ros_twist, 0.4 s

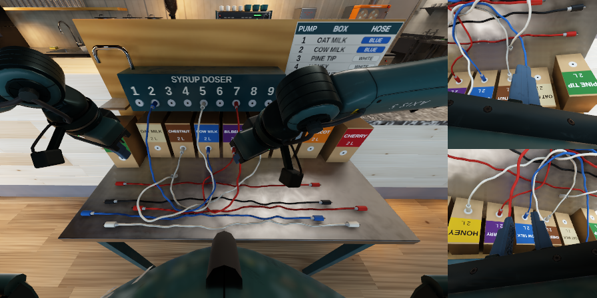R 382 -49 1044, 42 25 -87, -52 85 -1, 26. L 392 256 1042, 30 -3 -95, 30 95 7, 0. Base. Head 0 41. Camera 114 0 1303, 75 0 -66, 0 -100 0

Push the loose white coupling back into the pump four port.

right_twist: {linear: {x: 0.000, y: 0.000, z: 0.000}, angular: {x: 0.00, y: 0.00, z: 0.00}}
right_gripper: {position: 0.026}
left_twist: {linear: {x: 0.082, y: -0.149, z: -0.112}, angular: {x: 0.34, y: 0.53, z: -0.15}}
left_gripper: {position: 0.000}
cmd_vel: {linear: {x: 0.000, y: 0.000}, angular: {z: 0.000}}
head: {pan: 0.00, tilt: 0.00}
